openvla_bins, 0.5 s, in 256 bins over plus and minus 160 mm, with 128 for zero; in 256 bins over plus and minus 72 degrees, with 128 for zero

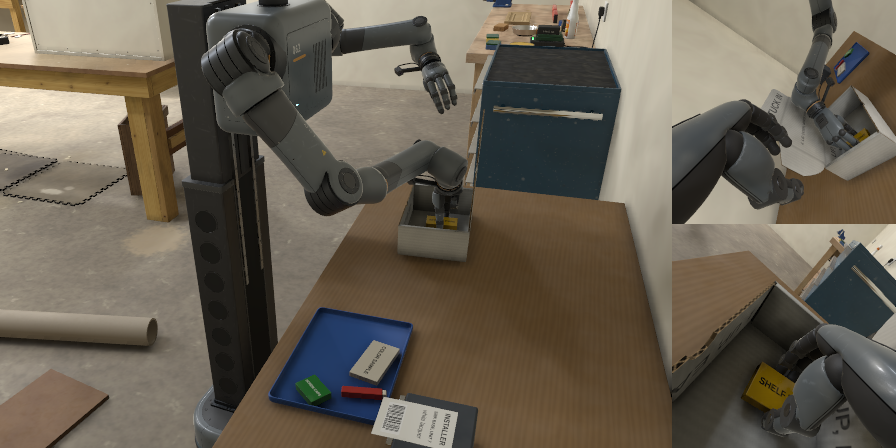R 276 -14 1560, 2 87 49, 25 -48 84, 43, tips 16 9 124, 25 67 125, 6 68 125, -14 43 56. L 293 -324 1645, 32 95 2, 8 -4 100, 42, tips 17 -17 124, 26 -75 125, 6 -76 125, -15 -76 121. Base. Camera 741, -2 -88 -47

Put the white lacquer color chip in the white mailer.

123 71 87 127 127 128 187 129 119 128 130 144 128 128 144 128 128 126 133 128 128 128 128 128 128 111 128 128 128 128 128 128 128 128 128 128 128 128 128 128 128
